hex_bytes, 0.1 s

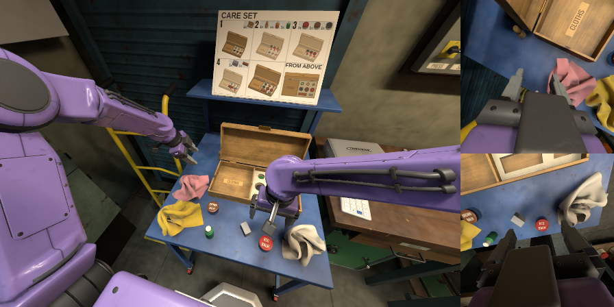R 120 464 202, 0 100 0, 96 0 -27, 94. L -159 473 477, 38 90 24, 4 24 -97, 56. Base. Camera 1411, 0 69 72, 100 0 0

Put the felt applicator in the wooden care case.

8008008008008008000008367C68327FC84F8CA6F1800800800
